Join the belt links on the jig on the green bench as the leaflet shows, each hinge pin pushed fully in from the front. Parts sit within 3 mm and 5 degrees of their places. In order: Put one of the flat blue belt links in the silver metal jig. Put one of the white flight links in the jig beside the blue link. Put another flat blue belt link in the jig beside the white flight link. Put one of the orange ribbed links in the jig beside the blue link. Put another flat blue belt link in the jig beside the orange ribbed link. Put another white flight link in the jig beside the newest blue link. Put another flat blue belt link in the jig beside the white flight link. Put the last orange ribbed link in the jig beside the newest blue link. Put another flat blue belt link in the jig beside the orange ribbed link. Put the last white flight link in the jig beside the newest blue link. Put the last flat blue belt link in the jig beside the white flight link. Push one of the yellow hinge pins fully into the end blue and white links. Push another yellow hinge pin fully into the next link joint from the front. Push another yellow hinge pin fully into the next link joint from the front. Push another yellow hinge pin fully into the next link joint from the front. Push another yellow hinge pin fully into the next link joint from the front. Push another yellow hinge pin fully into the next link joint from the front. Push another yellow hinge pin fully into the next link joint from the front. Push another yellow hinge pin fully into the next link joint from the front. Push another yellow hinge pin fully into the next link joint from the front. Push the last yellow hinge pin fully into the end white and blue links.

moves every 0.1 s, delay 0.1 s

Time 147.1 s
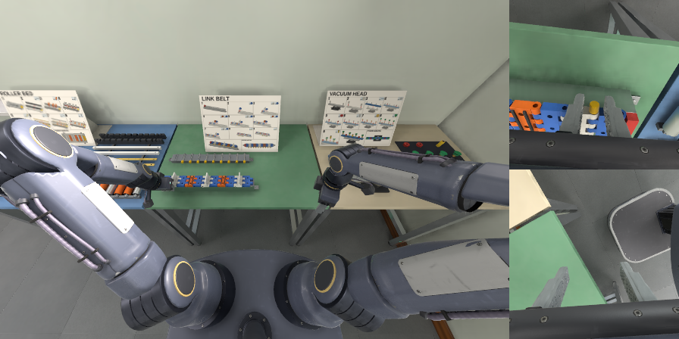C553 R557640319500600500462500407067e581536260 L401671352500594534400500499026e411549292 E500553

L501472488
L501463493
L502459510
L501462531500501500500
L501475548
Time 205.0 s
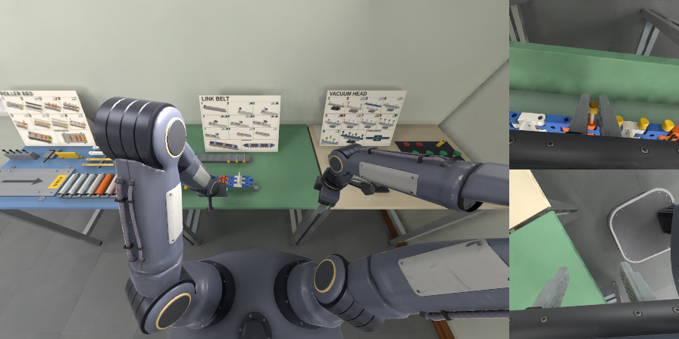C553 R557640319500600500462500407067e581536260 L458672345500594534400500499012e459543299 E500553

L499500505
L500500505
L500499504
L500499504
L500499505
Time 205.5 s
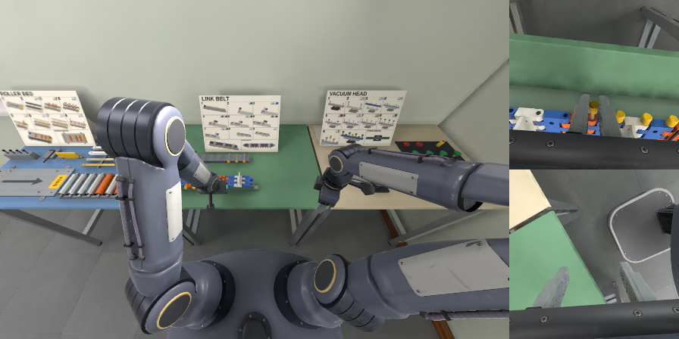C553 R557640319500600500462500407067e581536260 L458672348500594534400500499012e458544301 E500553

L500500505
L499500505
L499499505
L499499505
L500499504
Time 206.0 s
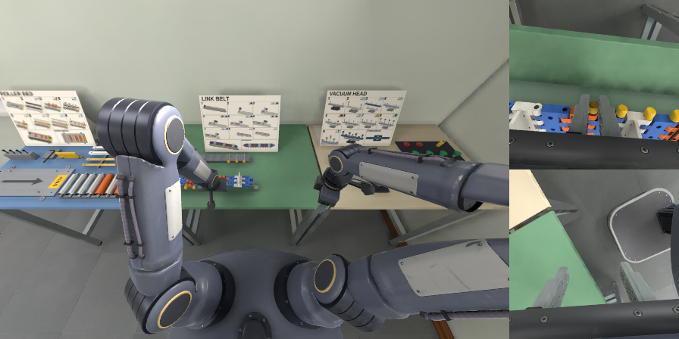C553 R557640319500600500462500407067e581536260 L458672352500594534400500499012e457545302 E500553

L500500502
hold
hold
L500500499500500500500
hold
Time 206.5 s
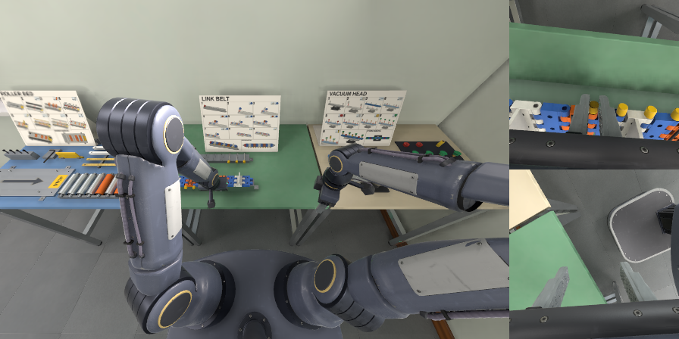C553 R557640319500600500462500407067e581536260 L458672352500594533400500499012e457545302 E500553

hold
hold
L499499500500500500514
hold
hold
hold
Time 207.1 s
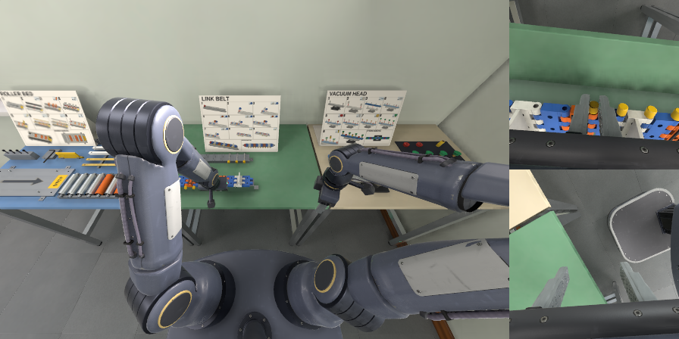C553 R557640319500600500462500407067e581536260 L458672352500594533400500499012e457545302 E500553

hold
hold
L500499498
L500494497501500500500
L501486495
L502475495
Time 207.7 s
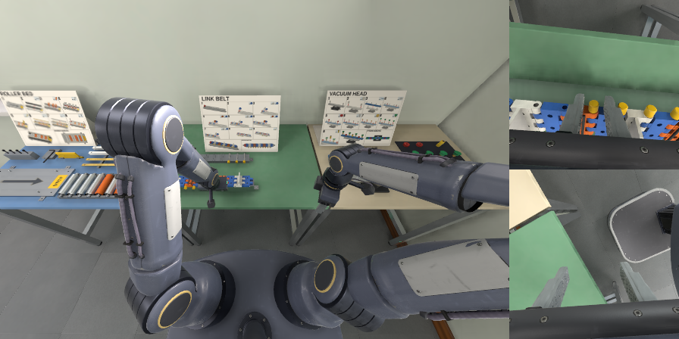C553 R557640319500600500462500407067e581536260 L458671351500594534400500499026e456543299 E500553

L502466498
L504468516
L506476538
L507491553
L507504558500501500500
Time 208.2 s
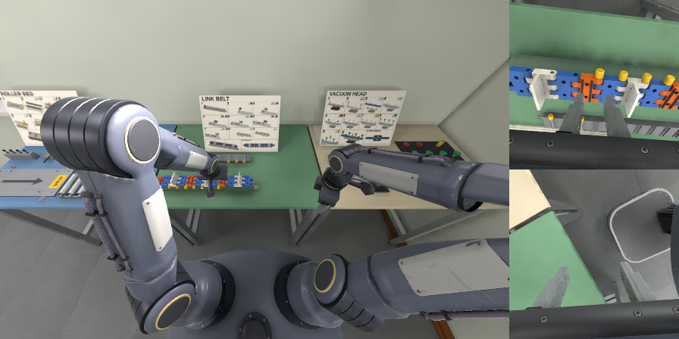C553 R557640319500600500462500407067e581536260 L461657362500594534400500499026e453541296 E500553

L506515557
L506521555
L505525548
L504528542501501500500
L503526529
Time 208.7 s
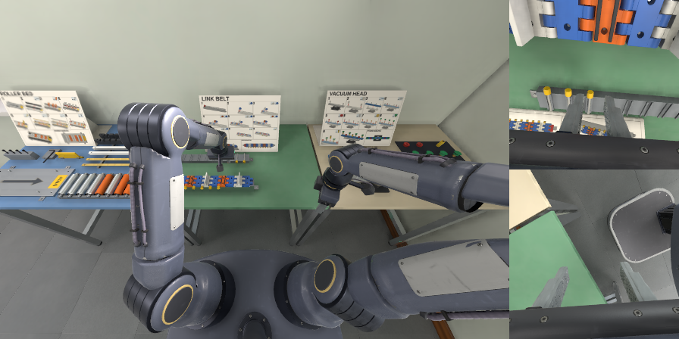C553 R557640318500600500462500407067e581536259 L464667390500594533400500500026e455558317 E500553

L501522515
L500513505
hold
hold
L500502499
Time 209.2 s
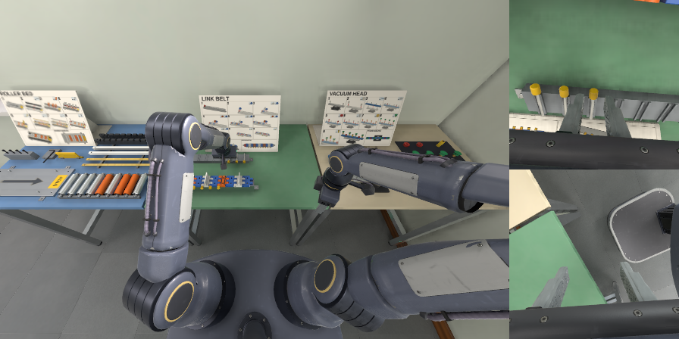C553 R557640318500600500462500407067e581536259 L465674397500594534400500501026e456564322 E500553

L500506499
L499511499
L499513499
L500510499
L500507499
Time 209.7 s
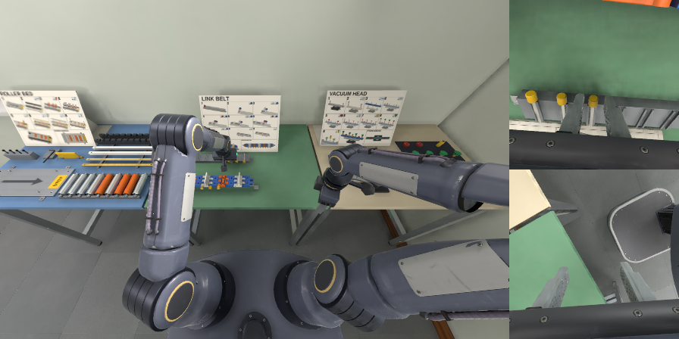C553 R557640318500600500462500407067e581536259 L465679397500594534400500501026e457567324 E500553

hold
hold
L499499499500500500474
hold
hold
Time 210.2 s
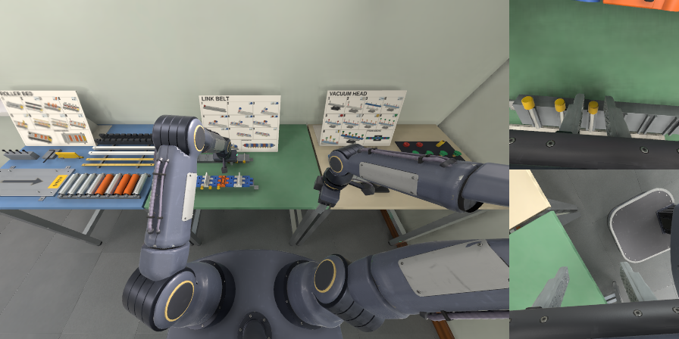C553 R557640318500600500462500407067e581536259 L465681397500594534400500501024e457568324 E500553

hold
hold
hold
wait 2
L499491499
L499480498
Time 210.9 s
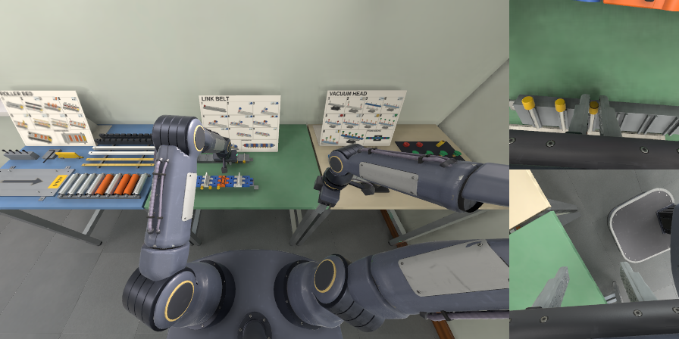C553 R557640318500600500462500407067e581536259 L465680397500594534400500501012e456567324 E500553

L500469490
L501463478
L502468463
L503477452
L502486445500499500500
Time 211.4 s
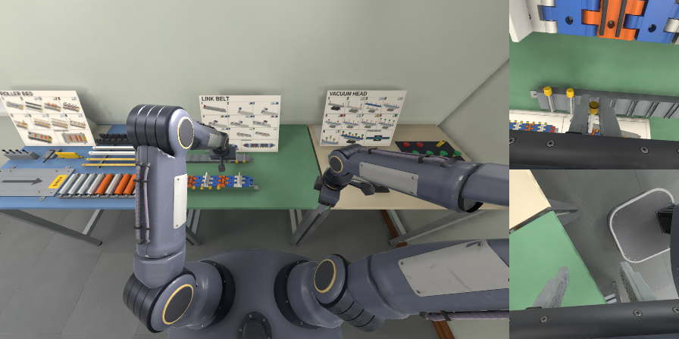C553 R557640318500600500462500407067e581536260 L465664382500594535400500501012e456551310 E500553

L502494443
L503498442
L503500442
L502501442499499500500
L502502443
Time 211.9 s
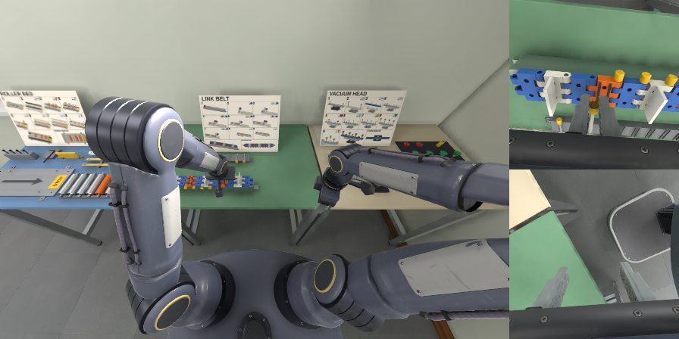C553 R557640319500600500462500407067e581536260 L467663352500594534400500500012e460540293 E500553

L502505444
L502510448
L501517470
L500522494
L499519508
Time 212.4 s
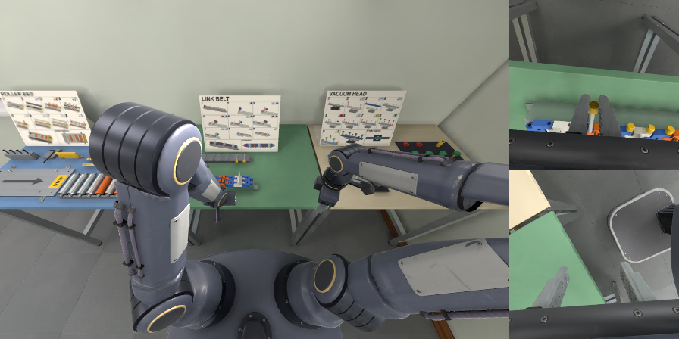C553 R557640319500600500462500407067e581536260 L467670333499594534400500499012e470540290 E500553

L499510512
L499503508
R499499498
hold
hold
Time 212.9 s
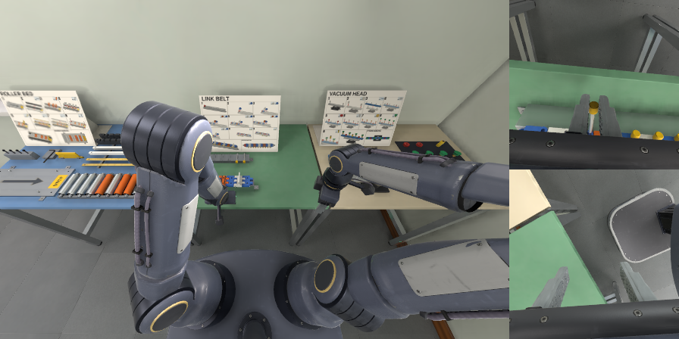C553 R557640319500600500462500407067e581536260 L467673336500594534400500499012e470543294 E500553

hold
L500499501
L501499503500499500500
L500499504
L500499504
L499499505
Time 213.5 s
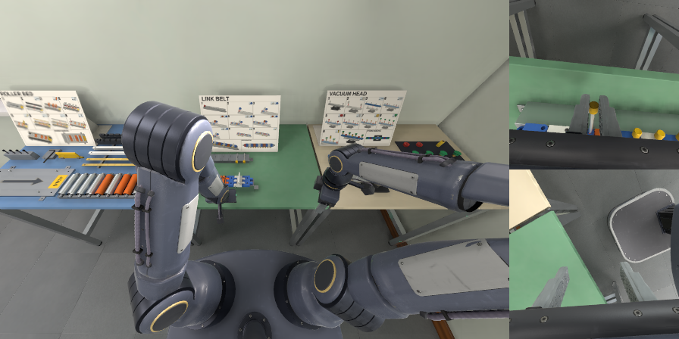C553 R557640319500600500462500407067e581536260 L468672338499594534400500499012e470543294 E500553

L499499505
L499500505
L499500505
L500499505
L500499505
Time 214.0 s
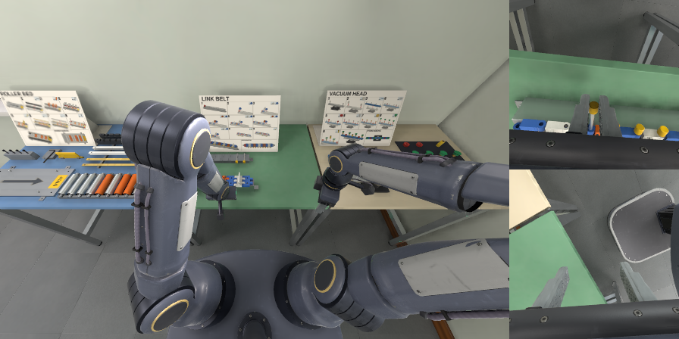C553 R557640319500600500462500407067e581536260 L468672342499594534400500499012e469543296 E500553

L500500505
L499500504
L499499504
L500499505
L500499505
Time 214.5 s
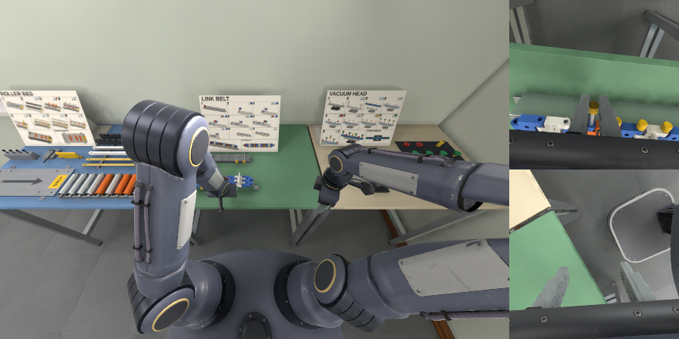C553 R557640319500600500462500407067e581536260 L468672345499594534400500498012e468544297 E500553

L499499505
L499499505
L499500505
L500500504
L500499504
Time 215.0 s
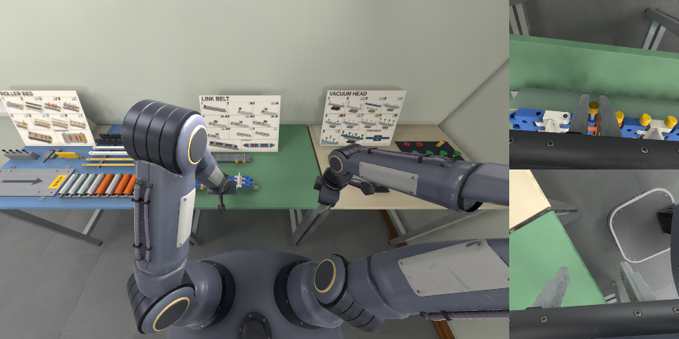C553 R557640319500600500462500407067e581536260 L468673348499594534400500498012e467545299 E500553

L500499505
L499499505
L499499505
L499499504
L500500505
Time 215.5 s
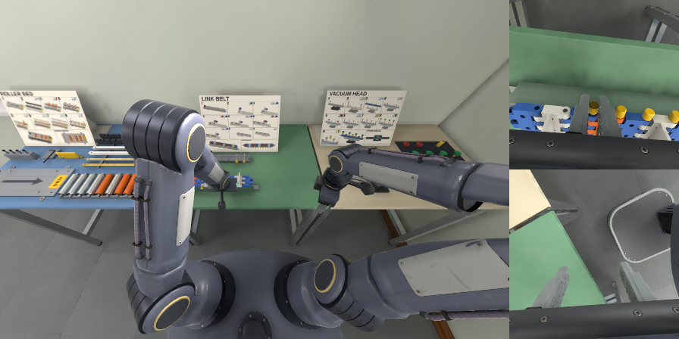C553 R557640319500600500462500407067e581536260 L468672351499594534400500499012e466545300 E500553

L500500505
hold
hold
hold
L500500499500500500500
hold
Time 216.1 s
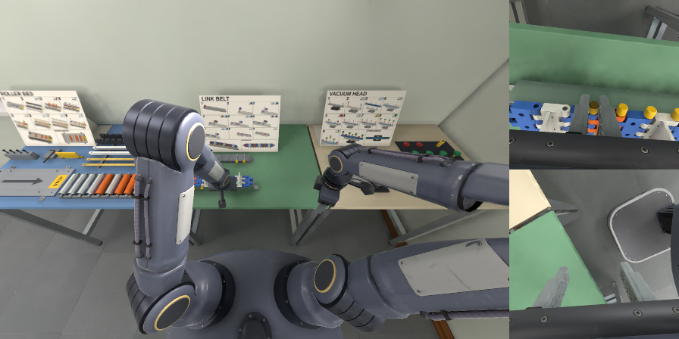C553 R557640319500600500462500407067e581536260 L468673352499594533400500499012e466546301 E500553

hold
hold
L500499499
hold
hold
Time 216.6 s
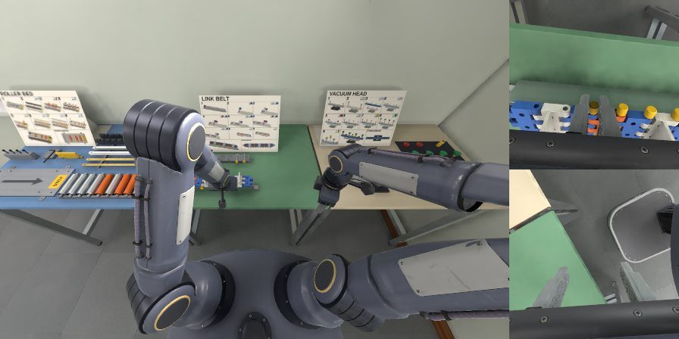C553 R557640319500600500462500407067e581536260 L468672352499594533400499499012e466546300 E500553

hold
L499500499500500500514
hold
hold
hold
L500497499
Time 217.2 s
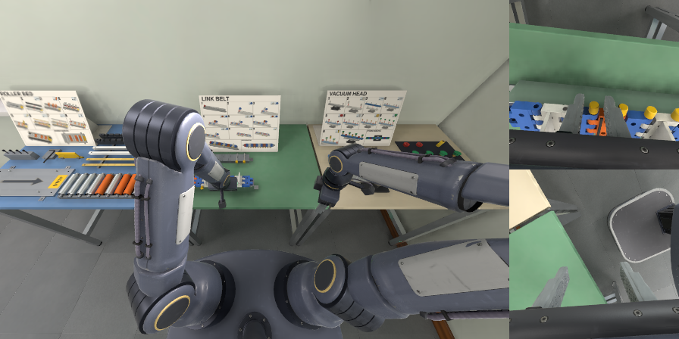C553 R557640319500600500462500407067e581536260 L468673352499594533400499499026e466546301 E500553

L500491497
L500483495
L501472495501500500500
L503465501
L506470522
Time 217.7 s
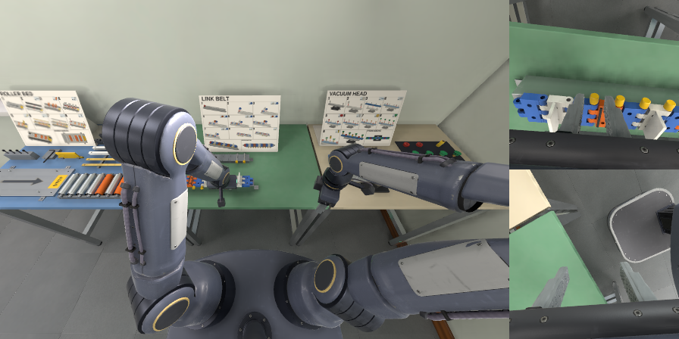C553 R557640319500600500462500407067e581536260 L468663350499594534400500499026e462539291 E500553

L508481544500501500500
L508496556
L508507558500501499500
L507516556501501499500
L507522554
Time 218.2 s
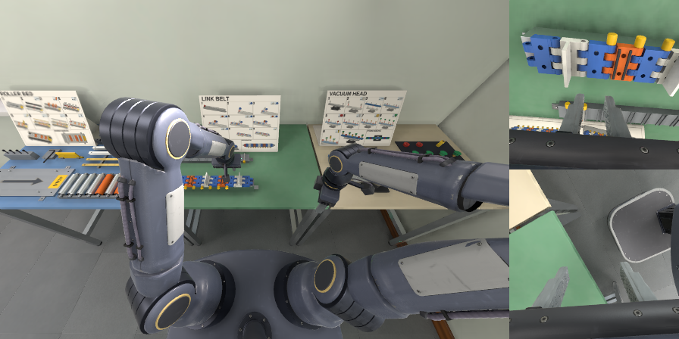C553 R557640319500600500462500407067e581536260 L473659376500594533400500500026e461549306 E500553

L506526546
L505527538501501500500
L503524525
L501519513
L500509504
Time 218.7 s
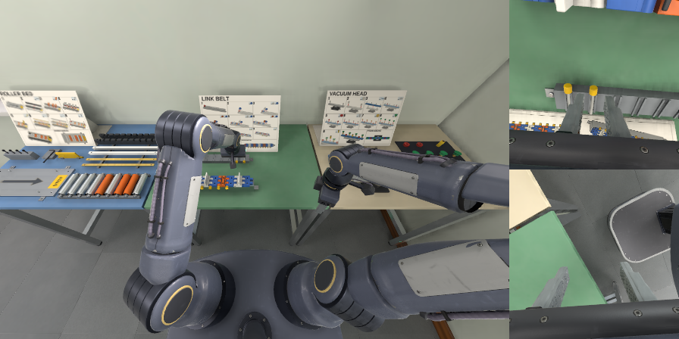C553 R557640318500600500462500407067e581536259 L476673396500594534400500501026e463564320 E500553

L500503500
hold
hold
L499502499
L499506498
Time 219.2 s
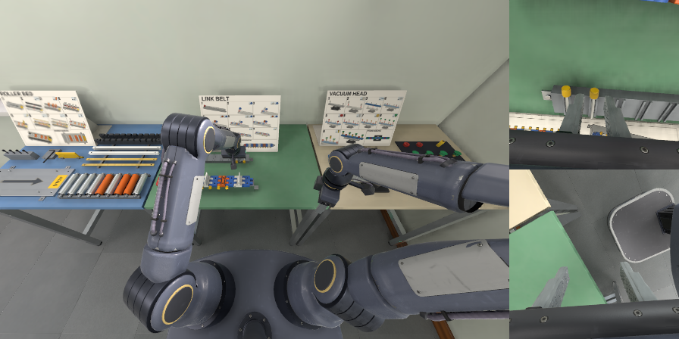C553 R557640318500600500462500407067e581536259 L476674397500594534400500501026e463565321 E500553

L499511498
L499513499500499500500
L499511499
L499508499
hold
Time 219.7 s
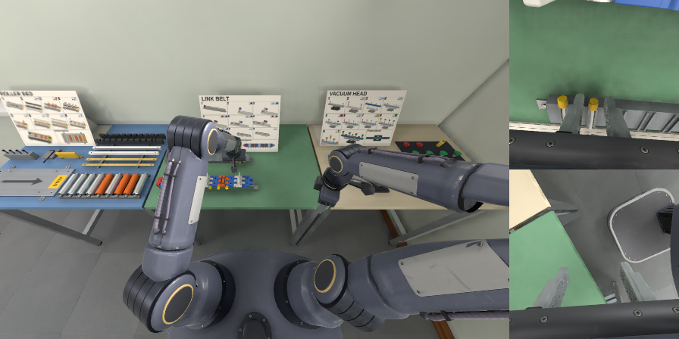C553 R557640318500600500462500407067e581536259 L475680397500594534400500500026e465569323 E500553

hold
L500499499501500500474
hold
hold
hold
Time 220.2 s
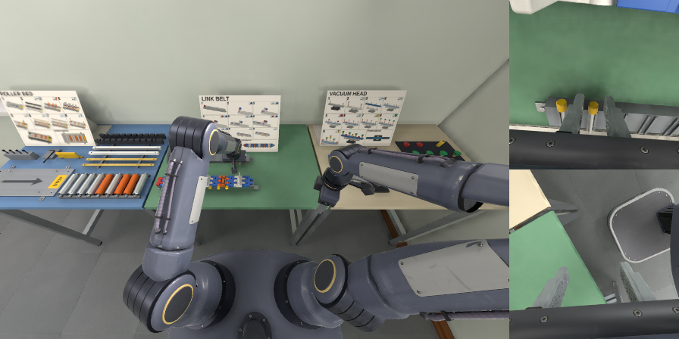C553 R557640318500600500462500407067e581536259 L476681397500594535400500500026e465569323 E500553

hold
hold
hold
hold
L499489499
L499478498
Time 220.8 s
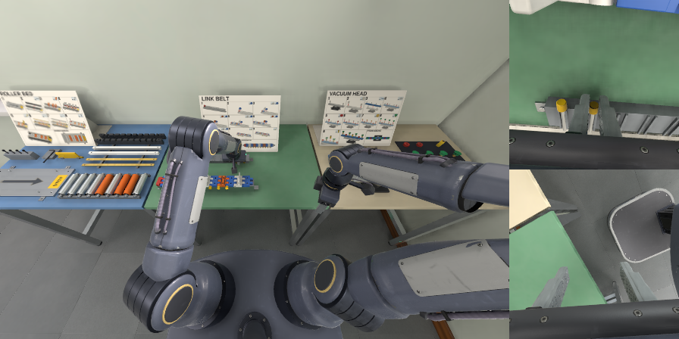C553 R557640318500600500462500407067e581536259 L476681396500594535400500500012e465568323 E500553

L500463492
L500455482
L501457468
L501467454
L501479445
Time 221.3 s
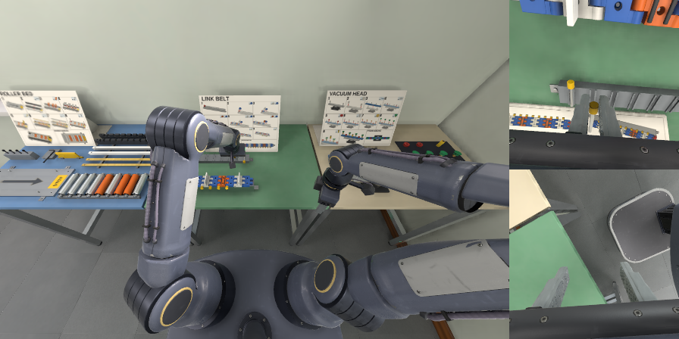C553 R557640318500600500462500407067e581536260 L476661387500594535400500500012e462550308 E500553

L501489440
L501496440499499500500
L501499439
L502502438
L502505439
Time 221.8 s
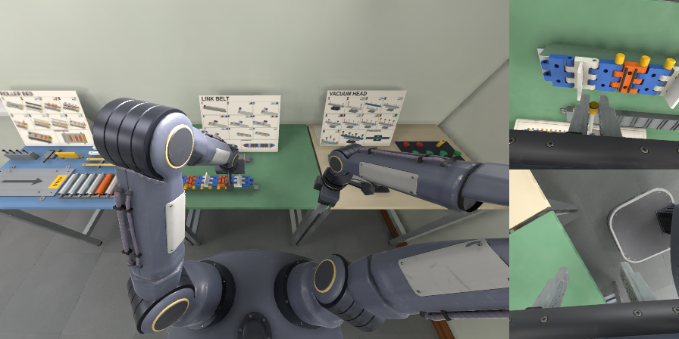C553 R557640319500600500462500407067e581536260 L476657355500594535400500500012e465538288 E500553

L501512441
L501521448
L500529471
L499531495
L499523509
